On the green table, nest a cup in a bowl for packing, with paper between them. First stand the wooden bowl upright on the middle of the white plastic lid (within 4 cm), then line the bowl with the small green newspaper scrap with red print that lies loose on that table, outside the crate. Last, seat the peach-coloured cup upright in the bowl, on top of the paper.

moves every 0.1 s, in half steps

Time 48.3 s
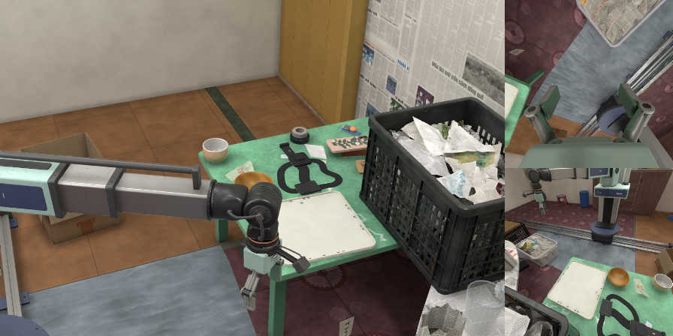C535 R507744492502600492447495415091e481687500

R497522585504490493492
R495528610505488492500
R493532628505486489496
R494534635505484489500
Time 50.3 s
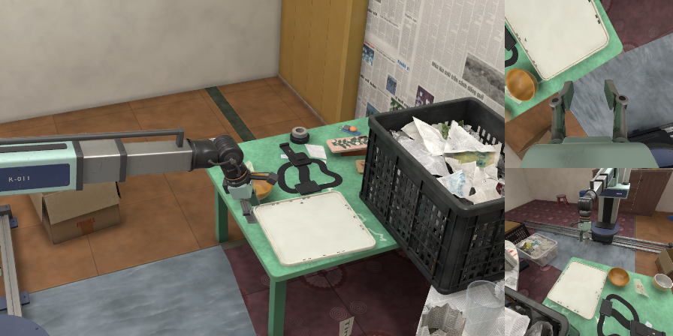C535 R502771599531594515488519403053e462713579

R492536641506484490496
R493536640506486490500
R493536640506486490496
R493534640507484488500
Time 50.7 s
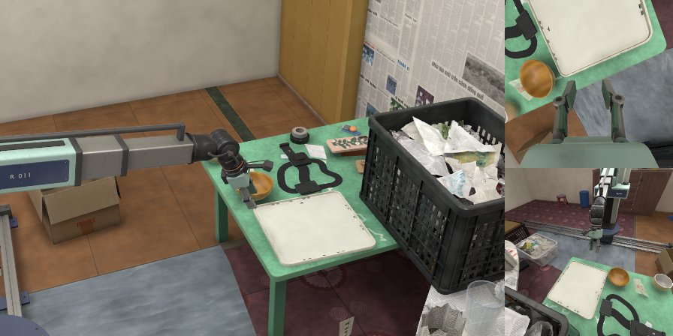C535 R501777622535591521497523403045e460719596

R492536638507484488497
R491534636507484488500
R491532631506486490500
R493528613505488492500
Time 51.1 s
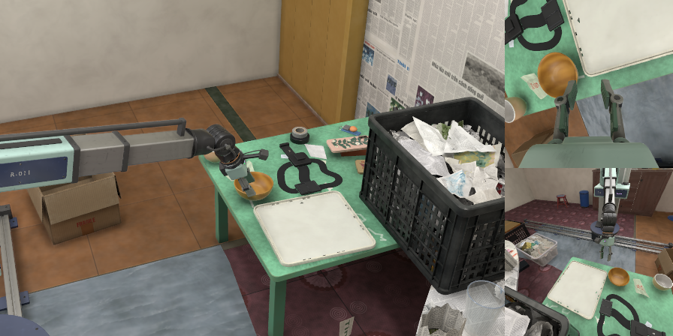C535 R500782644539588527507526404041e458726613

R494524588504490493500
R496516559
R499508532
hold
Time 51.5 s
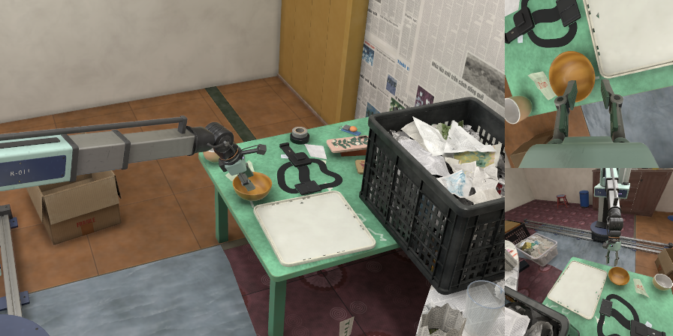C535 R499785653540587529511527404041e457730622

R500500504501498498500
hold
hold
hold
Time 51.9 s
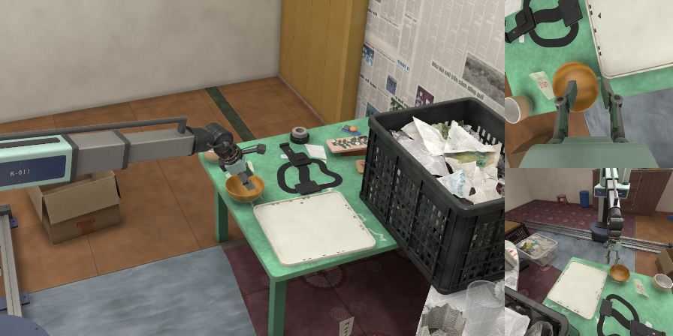C535 R499785654540586530512527405041e457730622

R495510497
R490522494
R482542491
R480558490
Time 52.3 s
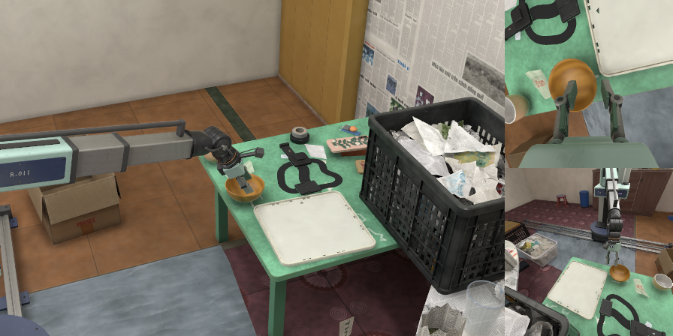C535 R497789653540586530512527405041e455732621

R485564493
R496562500
R502550504
R507540507
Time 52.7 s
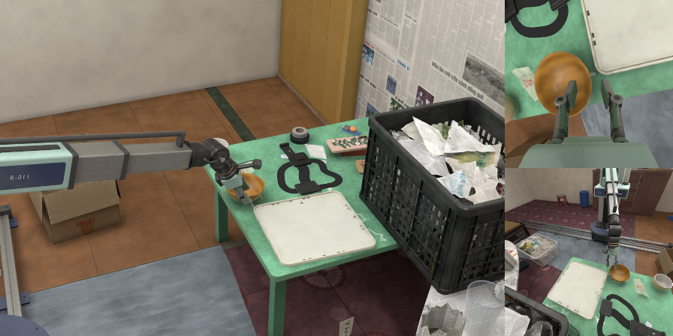C535 R496798652540586530512527405041e454741621

hold
R503512502
hold
R500502500500500500460
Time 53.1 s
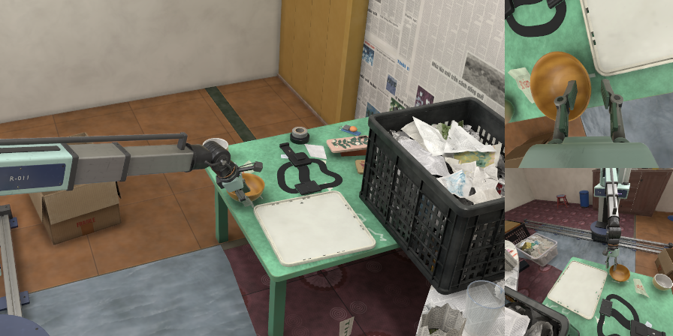C535 R497801653540586530512527405041e455743621

R500500500500500500460
R500500500500500500460
R500500500500500500463
hold
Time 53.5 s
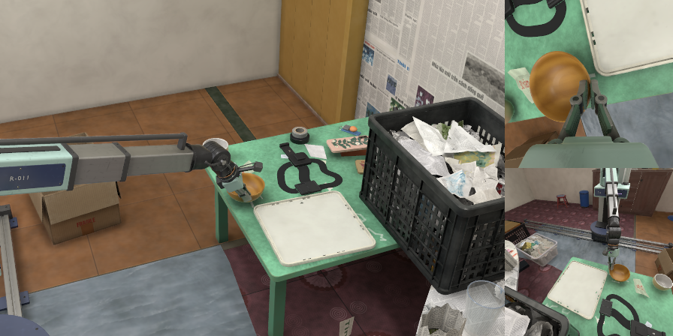C535 R497801653540586530512527405004e455744621

hold
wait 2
R505484496500502500500
R514466490500504500500
R532446475502508501500
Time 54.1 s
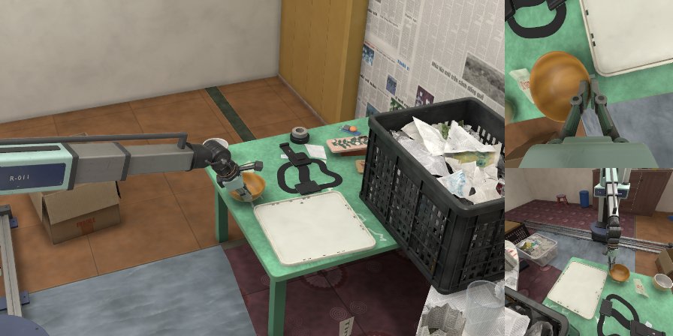C535 R498799652541587529511527404004e455742621

R554436458502512501500
R579446438502516501500
R597464424500516500500
R611484413500516500500
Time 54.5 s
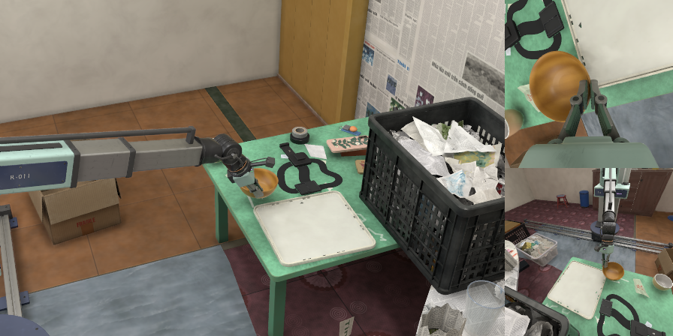C535 R508790644542587527504528404004e464734615

R615492409500516500500
R615498409500516500500
R615500409498516499500
R615504409498516499500
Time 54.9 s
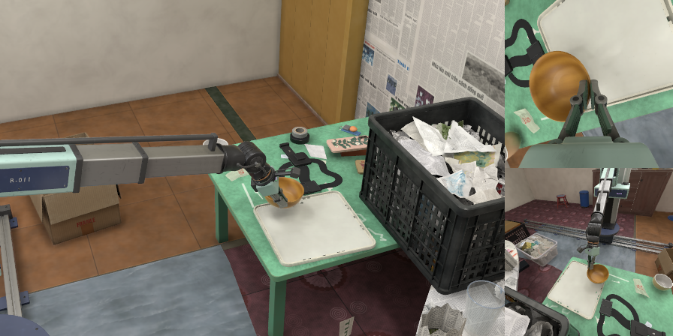C535 R527789630544587523496528404004e480734605

R612512412498516499500
R594528424500514500500
R574544442501510498500
R547548463
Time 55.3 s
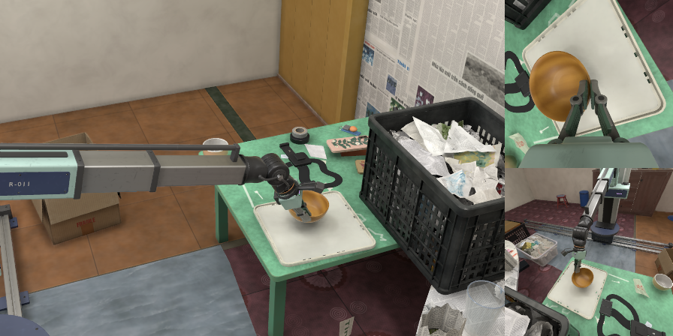C535 R543793617546587519488527405004e495737596

R524540480500504500500
R511526490500502500500
R504516498500502500522
hold
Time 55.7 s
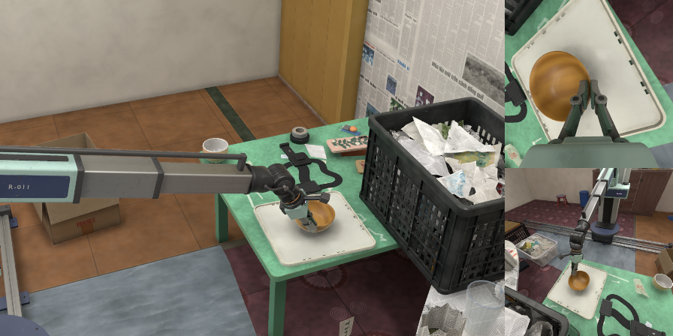C535 R546798614546587519487528405004e498742595

R500504500500500500500
hold
hold
hold
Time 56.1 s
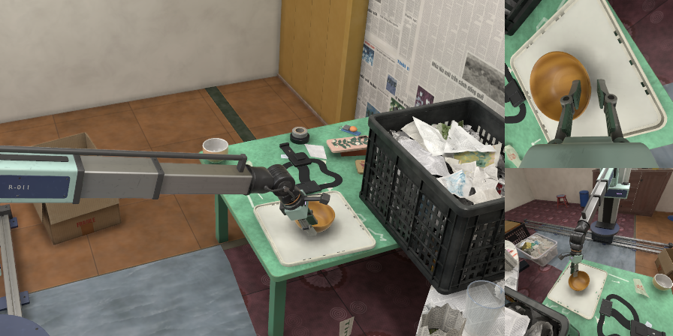C535 R546799614546587519487528405028e498743595

R497484498501504503500
R489466498501510506500
R481444504501520510500
R470434519502528513500
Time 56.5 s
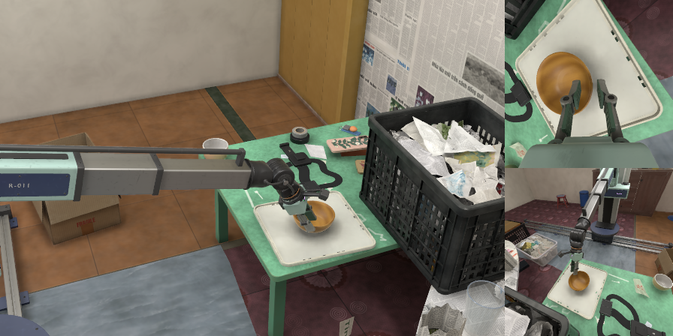C535 R545795614545588517482528406028e497739595

R460442546503534518500
R452460576504538519503
R447480604503540521500
R445494619503542521500
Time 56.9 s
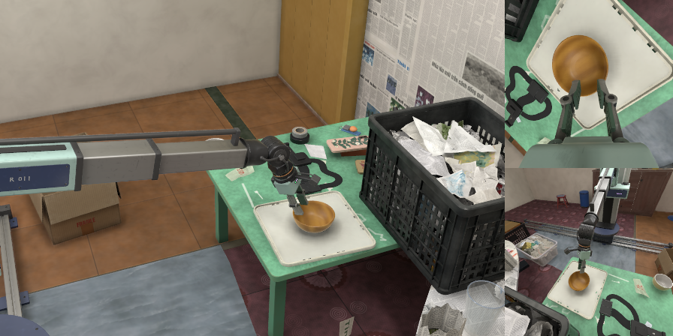C535 R537787627537592509458526413031e494730607

R443500625503542521500
R444502628503540521500
R443504629503540521500
R443504629503540521500
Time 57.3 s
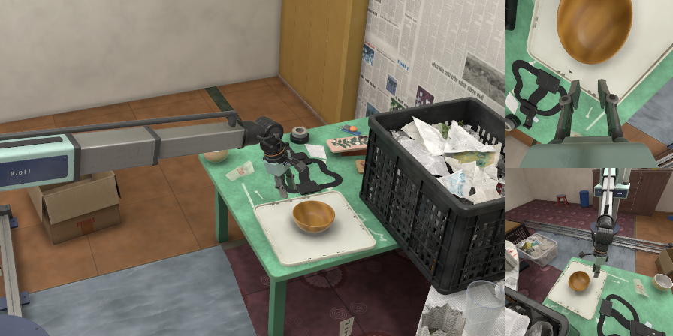C535 R529787644529595504439522424031e491728629

R443506629503540521500
R442504631503540521503
R442504631503540521500
R442504631503540521500
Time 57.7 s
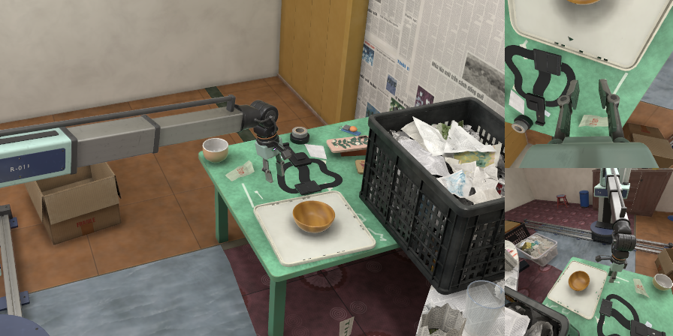C535 R518788668517598500419514442034e489728650

R443504629503540521500
R442504631503540521500
R442506631503540521500
R443508629503540521500
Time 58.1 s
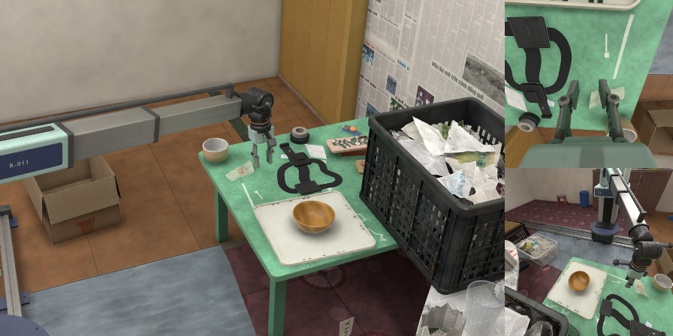C535 R509789689506600499408505462034e488728670

R446512624502530515500
R451514613501518510500
R457516591501508506500
R468514567
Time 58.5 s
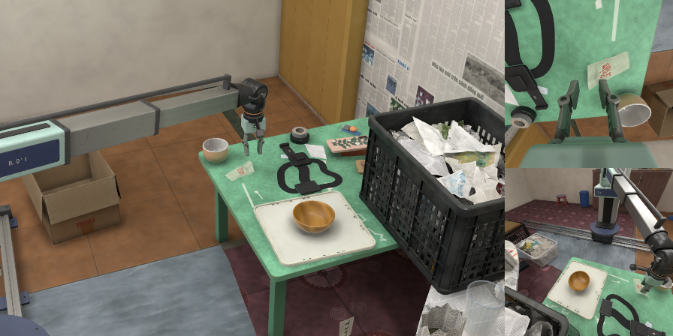C535 R502791705500600499404500472034e485730688

R479510541
hold
hold
hold
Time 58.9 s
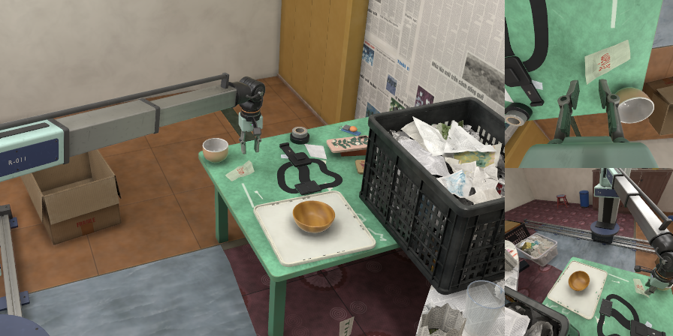C535 R499792710500600500404500473034e483731692

hold
R500512500
R502528501
R502554501
R502572501
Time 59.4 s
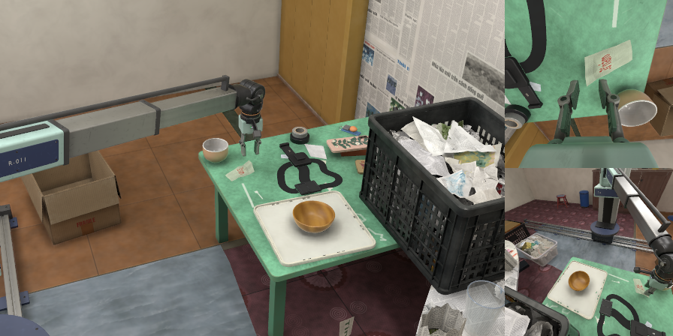C535 R500796710500600500404500473034e483734692

R500576500
R500566500
R500550500
R500538500
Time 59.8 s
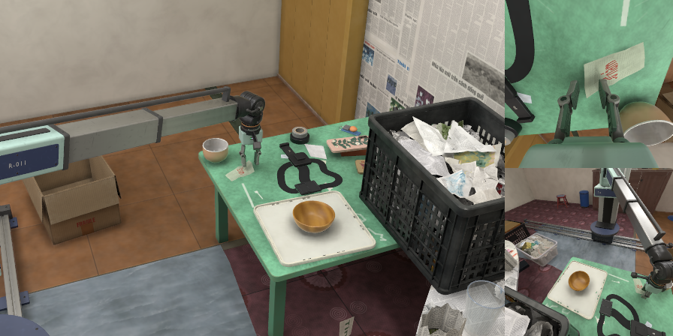C535 R500807710500600500404500473034e483744693

R500526500
R500512500
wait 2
R500504500
R500502500501500498466
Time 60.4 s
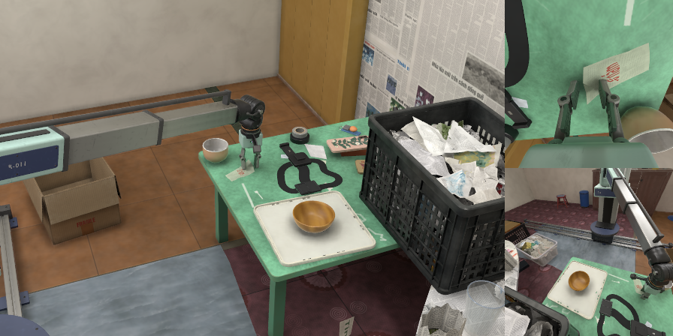C535 R500809710499600500404499473034e484746693

hold
hold
hold
R500502500500500500500
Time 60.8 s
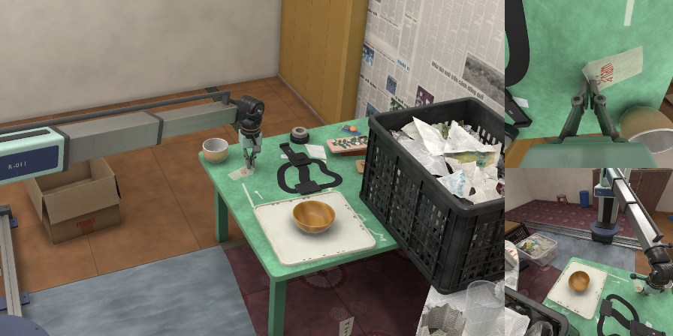C535 R500809710500600500404500473001e483746692

R500504500
R500500500
R500488500
R501468498
R507438488500498500500
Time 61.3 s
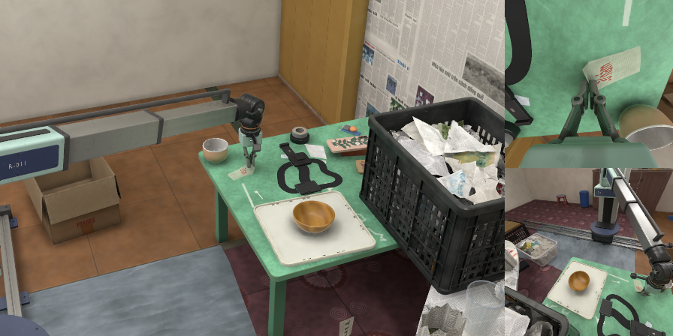C535 R500806710500600500404500473001e483745692

R514412478500496500500
R519394465500494500500
R526386455500492500500
R535388440500490500500
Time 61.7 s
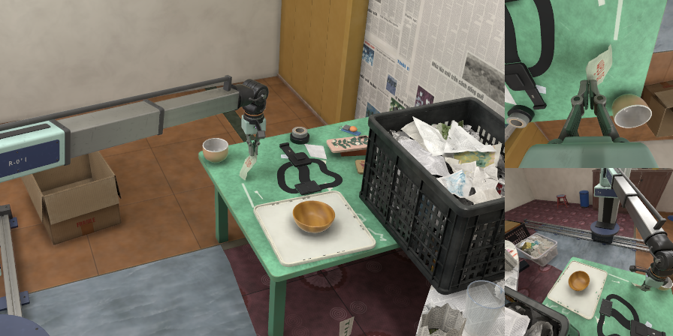C535 R503790705500600500405500469001e485731688

R544398426500490500500
R551418411500490500500
R559440398500490500500
R564464389500490500500
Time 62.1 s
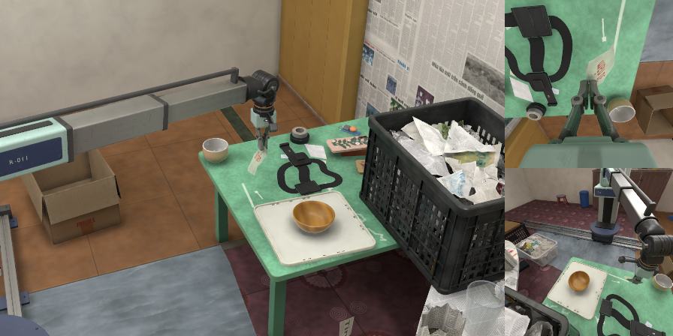C535 R511777690500600500407500464001e492718676

R567480384498492499500
R568490382498492499500
R570496381498492499500
R571500379500492500500
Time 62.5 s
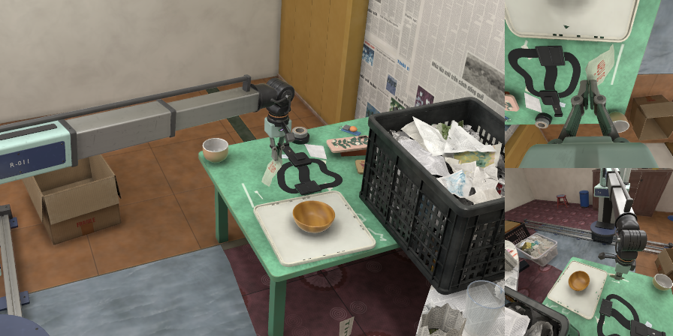C535 R521775674500600500408500460001e501715659

R570502381500490500500
R570502381500490500500
R568502380500492500500
R568502380500492500500
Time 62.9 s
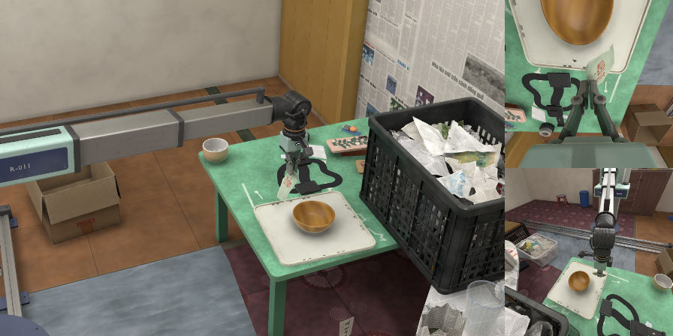C535 R533775652500600500410500455001e511716641

R567502381500492500500
R566500386498492499500
R561500394498492499500
R550500416
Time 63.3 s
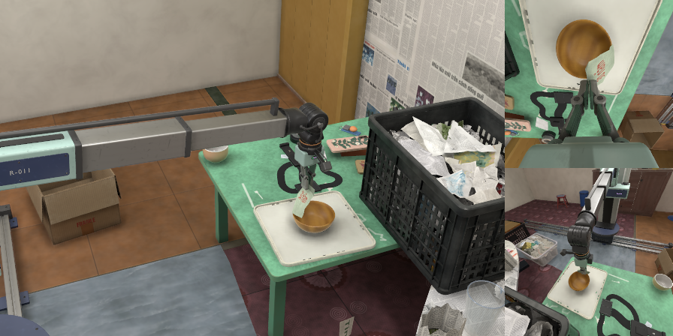C535 R544775634500600500413500452001e521716624

R536500438500496500500
R522502462
R510500480500498500500
R504500493
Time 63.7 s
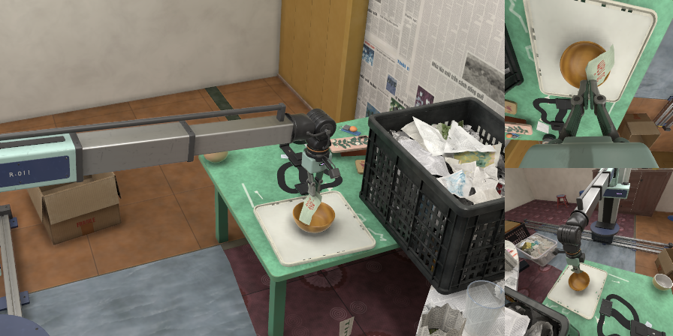C535 R547776628500600500413500450001e525716617

hold
hold
hold
R500514500
R502528501
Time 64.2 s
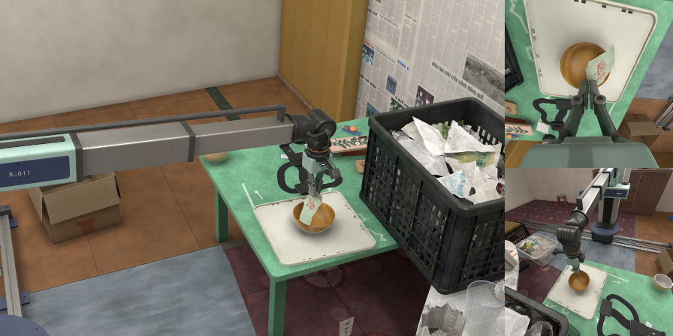C535 R548776628500600500413500450001e525716617

R507550507
R512566515
R517574525
R522574533
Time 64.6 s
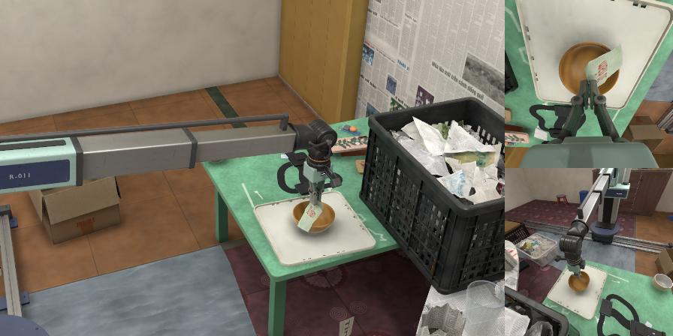C535 R550786630500600500413500450001e527724619

R523558538
R523544538
R521526534
R517514529500500500528
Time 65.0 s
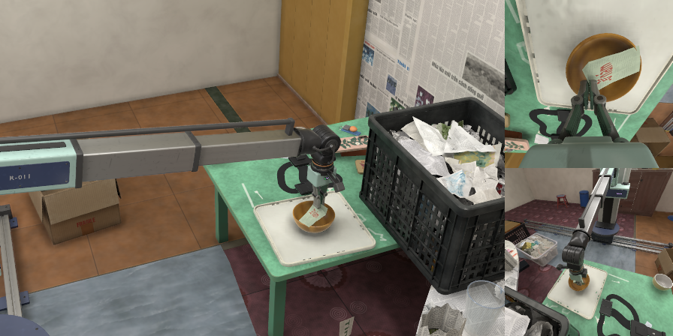C535 R553793636500600500413500450001e531732624

R512506519
hold
hold
hold
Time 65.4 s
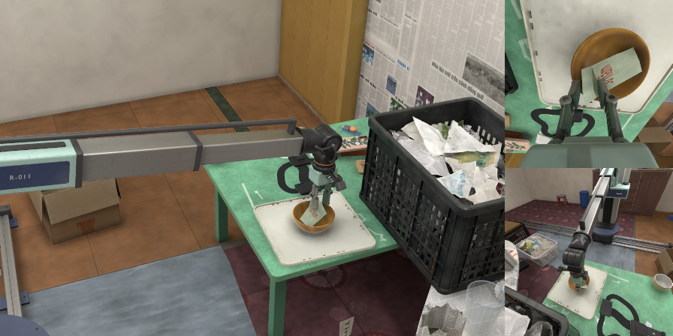C535 R554794638500600500413500450029e532732627

hold
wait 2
R500484500
R499466502500498500500
R495450504499488497500
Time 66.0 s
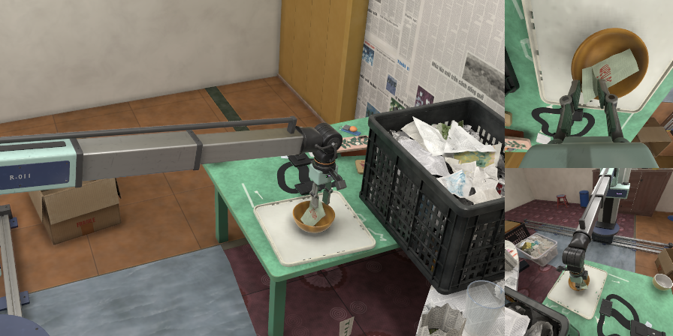C535 R554792638500600500413500450029e532731627

R488448511498476492500
R465458530497466489500
R442474551497460486500
R424486566497458486500
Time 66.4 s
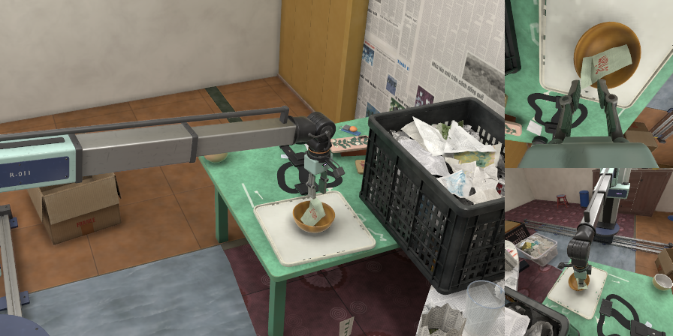C535 R550785642505600499422503437029e526724630

R417494573497456486503
R417498573497456486500
R417500573497456486500
R417500573497456486500
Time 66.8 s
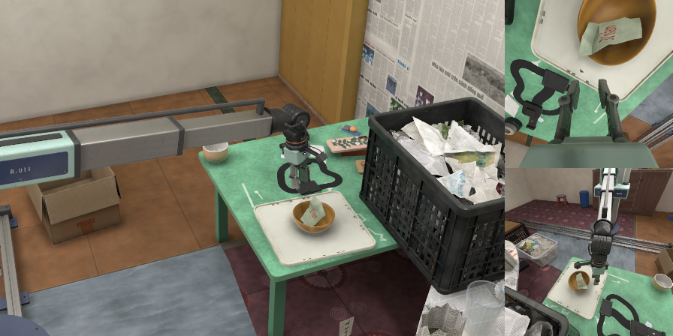C535 R538784652512599499438507422032e509724640

R417500573497454486500
R417500573498454485500
R417500573497454486500
R417500573497456486500
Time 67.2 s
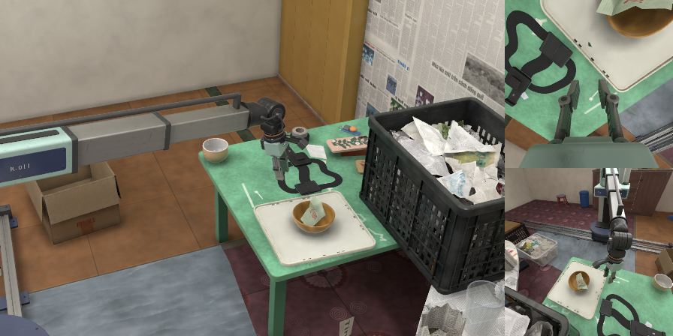C535 R523784665521598502463510408032e492724649

R419500574497456486500
R417500573498456487500
R417500573500454486500
R417498573498454487500
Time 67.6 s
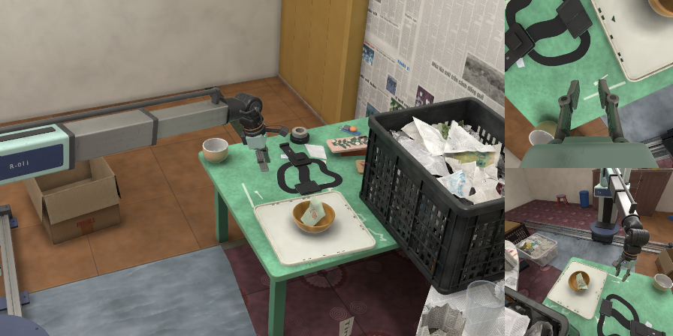C535 R510784677527596507488510401032e476725657

R419498574498454485500
R419498574497456486500
R416500575497456486500
R417502573497456486500
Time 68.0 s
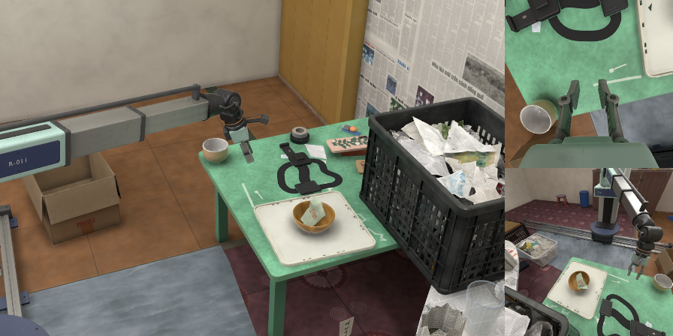C535 R497784689532594512514508401032e462726664

R416502575497454486503
R417504573497454486503
R417504573498454487503
R419504570498456487500
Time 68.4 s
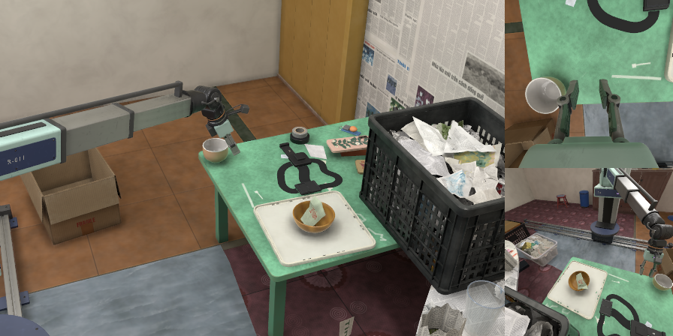C535 R483784701535592519539504408035e448727671

R426504567498460487500
R438504554499468490500
R454504540500476493500
R472502525500484496500
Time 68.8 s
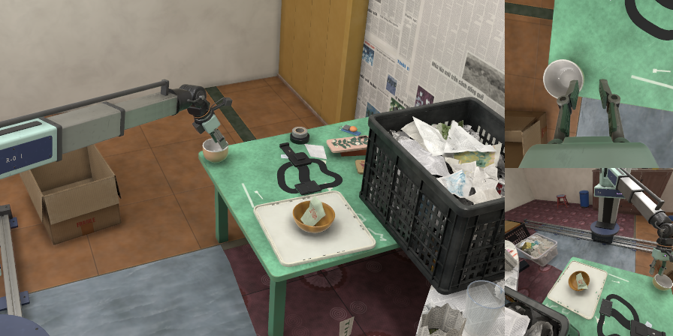C535 R473785710537589526556501417035e438729676

hold
R494500506
hold
hold
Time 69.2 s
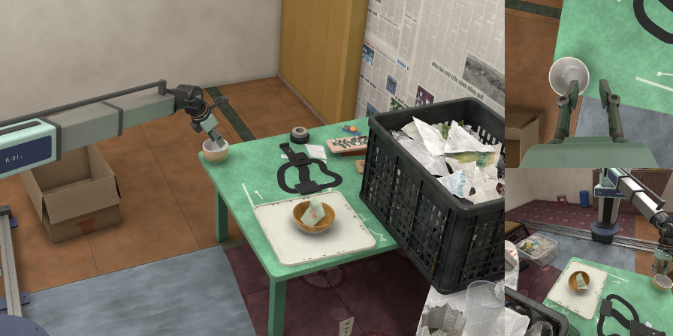C535 R471785712536589527559500419035e436729676

hold
R502510501500500500496
R504522505500500500494
R506542509
R511552512
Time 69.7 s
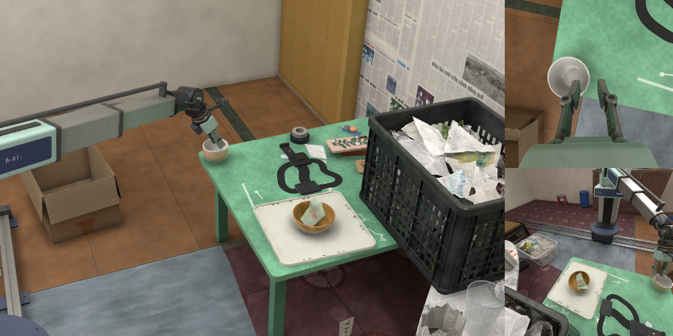C535 R471788712536589527559500419029e437732677

R511554512
R511546509
R509534508
R508526505
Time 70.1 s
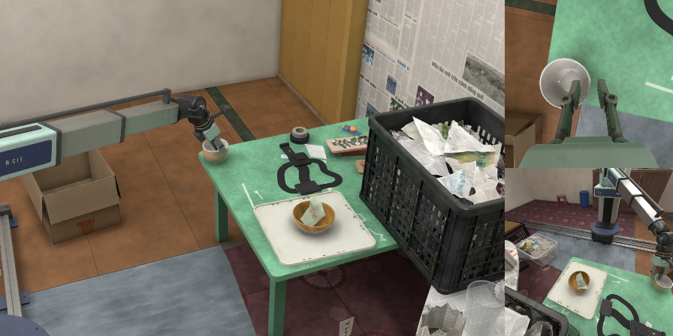C535 R473795714536589527559500419029e438739679

hold
hold
hold
R500502500500500500470
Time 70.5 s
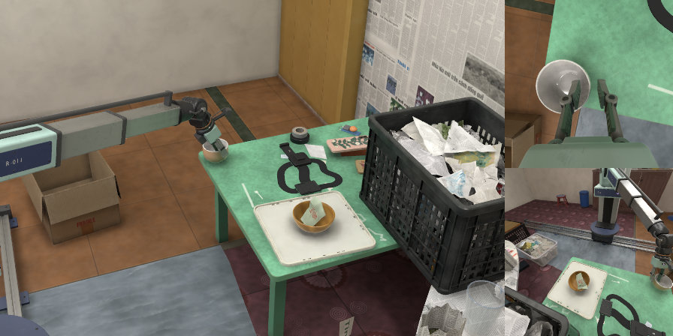C535 R474798714536589527559500419029e439741679

hold
hold
hold
hold
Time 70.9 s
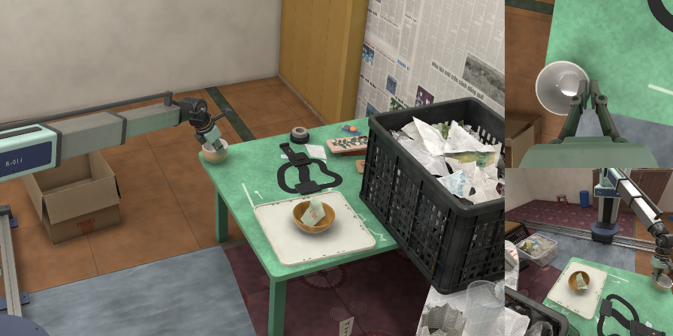C535 R474798714537589527559500419005e439741679

hold
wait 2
R506484494500502500500
R514466485500506500500
R530448462500510500500
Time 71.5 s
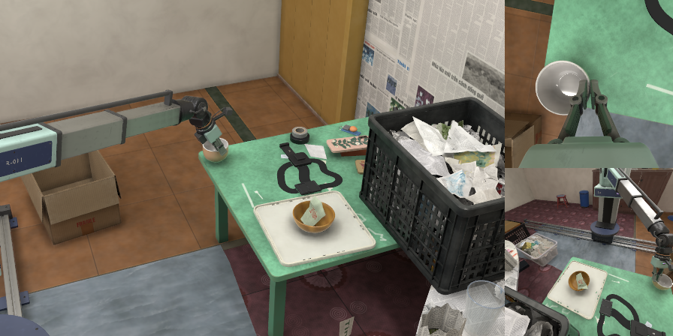C535 R474797714537589527559500419005e439739679

R549440441500514500500
R568446417500516500500
R580458401500518500500
R588472392500518500500
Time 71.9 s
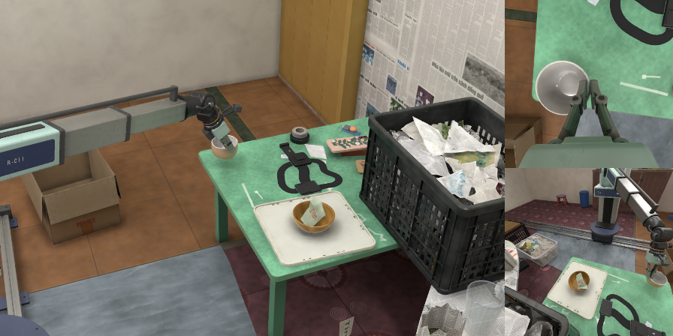C535 R482788705538589524553500415005e446731670

R591476387500518500500
R594478387500518500500
R592478386500518500500
R592480386500518500500
